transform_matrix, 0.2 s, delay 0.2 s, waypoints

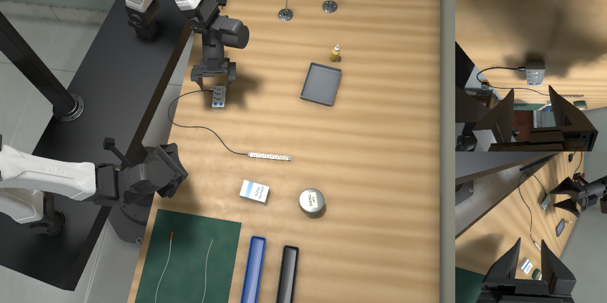R 281 -45 131, 27 69 -67, 38 56 73, 40. L 306 203 51, 16 -58 -80, 94 34 -5, 68. Camera 609 -343 1096, -18 33 -93, 94 33 -7
right matrix: -0.884 0.381 0.270 0.281 0.454 0.563 0.691 -0.045 0.111 0.734 -0.670 0.131; gripper: 0.040
left matrix: -0.299 0.940 0.163 0.306 0.739 0.337 -0.584 0.203 -0.604 -0.054 -0.795 0.051; gripper: 0.068

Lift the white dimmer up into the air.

right matrix: -0.903 0.317 0.290 0.284 0.428 0.604 0.672 -0.044 0.038 0.731 -0.681 0.129
left matrix: -0.249 0.956 0.154 0.312 0.746 0.291 -0.599 0.199 -0.617 -0.034 -0.786 0.048
